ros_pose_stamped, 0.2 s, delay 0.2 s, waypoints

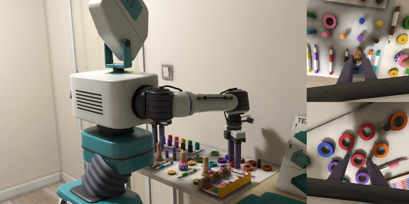R 581 -153 14, 0 -1 -100, -50 -87 1, 52. L 398 156 72, 0 0 -100, 27 -96 0, 23. Base. Camera -676 -1018 618, 65 73 -20, 74 -67 -4
right_pose: {position: {x: 0.5810, y: -0.1527, z: 0.0140}, orientation: {x: 0.966, y: -0.258, z: 0.000, w: 0.003}}
right_gripper: {position: 0.0523}
left_pose: {position: {x: 0.3977, y: 0.1564, z: 0.0719}, orientation: {x: 0.991, y: 0.134, z: -0.001, w: 0.001}}
left_gripper: {position: 0.0228}
base: {forward: 0.0000, left: 0.0000, turn_left: 0.000}

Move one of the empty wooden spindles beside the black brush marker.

right_pose: {position: {x: 0.5811, y: -0.1525, z: 0.0148}, orientation: {x: 0.966, y: -0.258, z: 0.000, w: -0.001}}
right_gripper: {position: 0.0383}
left_pose: {position: {x: 0.3977, y: 0.1564, z: 0.0719}, orientation: {x: 0.992, y: 0.130, z: -0.001, w: 0.001}}
left_gripper: {position: 0.0518}
